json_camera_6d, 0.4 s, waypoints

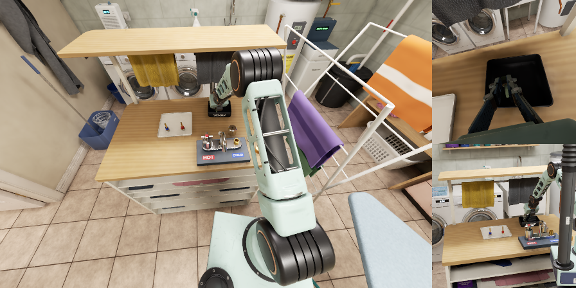R -1 -243 931, -10 -5 99, 99 -13 10, 16. Camera 645, 0 -60 -80
{"arm": {"position": [-0.001, -0.243, 0.931], "rotation": [-0.128, -0.990, -0.063, 0.986, -0.134, 0.097], "gripper": 0.016}}

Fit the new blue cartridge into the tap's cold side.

{"arm": {"position": [-0.001, -0.243, 0.931], "rotation": [-0.128, -0.990, -0.063, 0.986, -0.134, 0.098], "gripper": 0.024}}
